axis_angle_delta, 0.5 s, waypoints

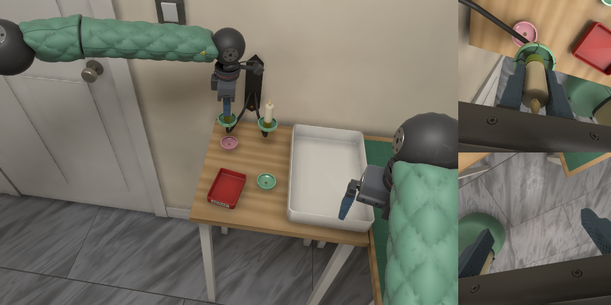R 545 -746 316, 0 0 -100, 0 -100 0, 110. L 863 -322 189, 0 1 -100, -95 -31 0, 24. Camera 164 -612 852, 61 25 -75, 38 -93 0

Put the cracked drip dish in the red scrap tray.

right position: 2.1 2.8 -0.8; rotation: 0.02 0.03 1.00 4.2; gripper: 8.4
left position: 0.0 0.2 2.2; rotation: -1.00 0.07 -0.05 0.6; gripper: 1.8
